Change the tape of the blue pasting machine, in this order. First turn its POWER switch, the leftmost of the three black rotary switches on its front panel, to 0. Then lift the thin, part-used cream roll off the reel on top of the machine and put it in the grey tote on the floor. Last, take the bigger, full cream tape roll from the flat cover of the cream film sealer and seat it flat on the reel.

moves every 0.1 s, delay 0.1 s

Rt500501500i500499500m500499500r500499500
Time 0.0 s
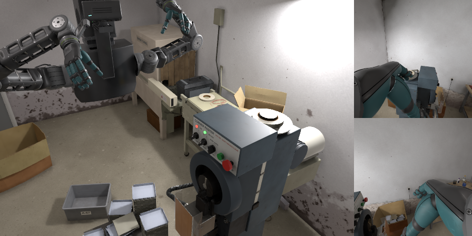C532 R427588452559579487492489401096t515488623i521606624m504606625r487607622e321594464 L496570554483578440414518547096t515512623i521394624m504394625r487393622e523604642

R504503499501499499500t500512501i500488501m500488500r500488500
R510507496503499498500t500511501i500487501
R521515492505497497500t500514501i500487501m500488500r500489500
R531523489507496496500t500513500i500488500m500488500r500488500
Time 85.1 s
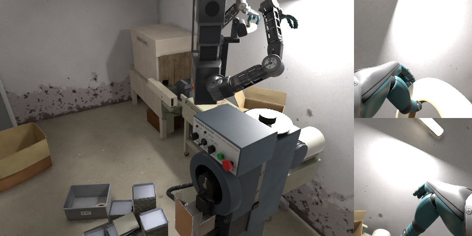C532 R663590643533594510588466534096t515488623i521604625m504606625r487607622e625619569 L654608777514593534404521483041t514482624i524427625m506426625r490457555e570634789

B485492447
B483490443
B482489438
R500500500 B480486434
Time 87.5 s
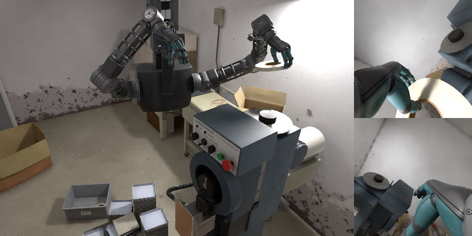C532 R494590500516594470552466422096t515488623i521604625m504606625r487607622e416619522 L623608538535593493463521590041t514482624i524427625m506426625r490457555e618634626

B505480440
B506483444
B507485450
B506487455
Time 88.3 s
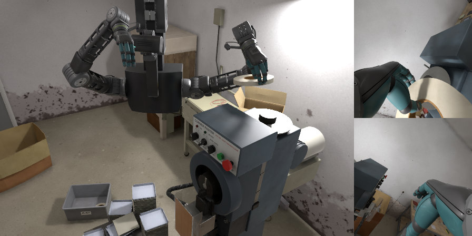C532 R449590494507594466527466410096t515488623i521604625m504606625r487607622e378619538 L583608494532593483490521597041t514482624i524427625m506426625r490457555e602634577

B502496484
B502498491
hold
hold
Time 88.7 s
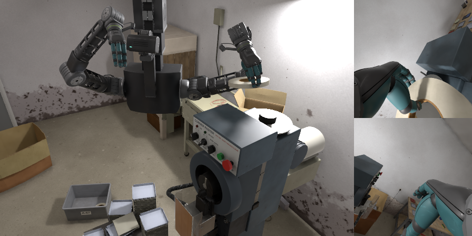C532 R443590494506594466524466409096t515488623i521604625m504606625r487607622e373619542 L577608488531593482494521598041t514482624i524427625m506426625r490457555e598634569

hold
hold
hold
hold
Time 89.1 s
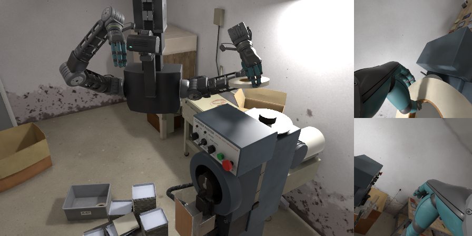C532 R443590494506594466524466409096t515488623i521604625m504606625r487607622e373619542 L577608488531593482494521598041t514482624i524427625m506426625r490457555e598634569

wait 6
L500500499
L502502494502500501500
L505505487503500501500
L510509477505500502500
L514513468507501503500
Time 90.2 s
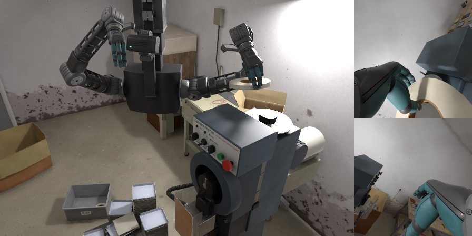C532 R443590494506594466524466409096t515488623i521604625m504606625r487607622e373619542 L578609486530594484493519598041t514482624i524427625m506426625r490457555e598634568

L516516461509501503500
L517518458509501503500
L517518458509501504500
L517517461508501503500
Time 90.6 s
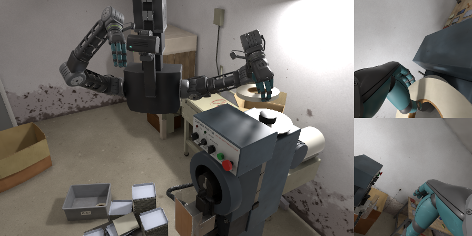C532 R443590494506594466524466409096t515488623i521604625m504606625r487607622e373619542 L584616471526596495494507600041t514482624i524427625m506426625r490457555e594630562

L515515466505500502500e485496477
L512513472503500501500
L508509481
L505504489
